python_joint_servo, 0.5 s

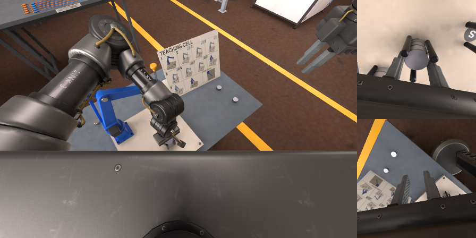R joints 150 50 -132 118 -81 34 59, 420 -390 402, 0 0 -100, -100 4 0, 28. L joints 89 -7 -122 129 -64 -20 78, 280 51 62, 0 0 -100, -59 80 0, 44. Torso joints 810. Base. Head 0 64. Camera 112 0 659, 43 0 -90, 0 -100 0
right.servo_j([2.616, 0.867, -2.301, 2.062, -1.418, 0.599, 1.037])
right.gripper.move(0.028)
left.servo_j([1.560, -0.125, -2.135, 2.246, -1.121, -0.348, 1.360])
left.gripper.move(0.044)
torso.move(0.810)
base.move(0.000, 0.000, 0.000)
head.move(0.000, 1.121)

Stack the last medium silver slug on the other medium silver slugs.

left.servo_j([1.546, -0.127, -2.144, 2.236, -1.121, -0.361, 1.354])
left.gripper.move(0.057)
head.move(0.001, 1.119)
